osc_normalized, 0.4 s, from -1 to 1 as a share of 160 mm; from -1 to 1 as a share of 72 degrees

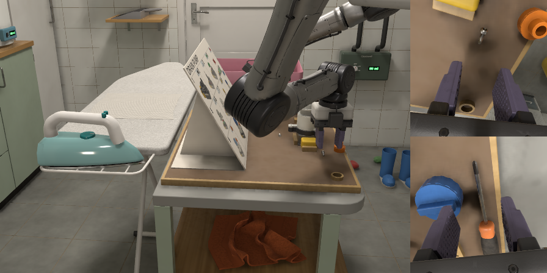R 583 -243 82, 0 0 -100, 70 -72 0, 50. L 239 -70 70, 0 0 -100, -64 -77 0, 38. Base. Camera -378 854 523, 72 -59 -38, -64 -77 -1

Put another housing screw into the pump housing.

[0.000, 0.000, 0.000, 0.000, 0.000, 0.000, -0.06, 0.104, -0.058, -0.159, 0.001, 0.000, -0.068, 0.64, 0.000, 0.000, 0.000]
